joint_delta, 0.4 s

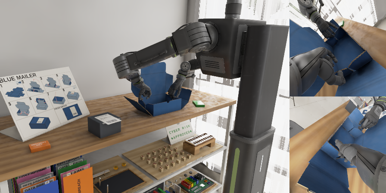R joints 59 46 -83 91 85 -57 -44, 474 -165 62, -2 -21 -98, 10 97 -22, 0, tips 54 80 67, 19 67 88, 5 71 93, -11 65 89, -26 58 77. L joints 60 38 -83 85 94 -48 -52, 509 90 79, 7 0 -100, -7 100 0, 17, tips 13 -18 90, 14 -58 92, 5 -37 63, -8 -34 54, -18 -33 48. Torso joints 798. Base. Camera -535 965 487, 74 -62 -27, -64 -77 2

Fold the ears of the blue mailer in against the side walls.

R500489491487486496510500t500500500i501508503m500499500r497504502l500500500 L550444503442562428467501t500499500i499498500m500500499r500500501l500500502 T498 B500500500
